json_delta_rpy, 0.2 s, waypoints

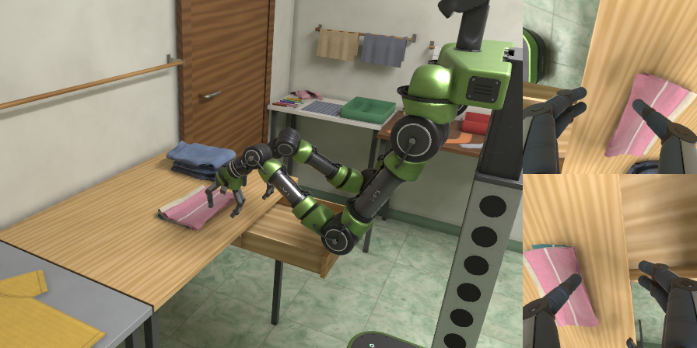R 634 11 891, 20 0 -98, -98 7 -20, 80, tips 0 -49 145, 12 48 147, -12 48 147. L 657 198 891, 20 0 -98, 96 22 19, 64, tips 0 41 146, 12 -40 147, -12 -40 147. Base. Camera -54 1363 1631, 40 -82 -41, -89 -46 5

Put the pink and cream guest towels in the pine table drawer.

{"right": {"position": {"x": 19.2, "y": 3.1, "z": -0.1}, "rotation": {"roll": 0.3, "pitch": 0.3, "yaw": -0.4}, "grip": 0.64, "thumb": {"thumb_x": 0.0, "thumb_y": -0.3, "thumb_z": 0.0}, "index": {"index_x": 0.0, "index_y": 0.4, "index_z": 0.0}, "middle": {"middle_x": 0.0, "middle_y": 0.4, "middle_z": 0.0}}, "left": {"position": {"x": 0.0, "y": -0.1, "z": 0.0}, "thumb": {"thumb_x": 0.0, "thumb_y": 0.6, "thumb_z": 0.0}, "index": {"index_x": 0.0, "index_y": -0.5, "index_z": 0.0}, "middle": {"middle_x": 0.0, "middle_y": -0.5, "middle_z": 0.0}}, "base": {"forward": 0.1, "left": 0.1, "turn_left": 0.0}}
